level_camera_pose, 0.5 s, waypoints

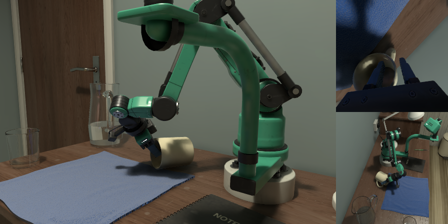R -36 197 675, 38 69 62, -37 -50 78, 32. Camera 248, 0 15 99, 100 -1 0
R491549419538569562463450578032

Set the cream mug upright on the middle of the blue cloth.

R492550419538569562463450578000
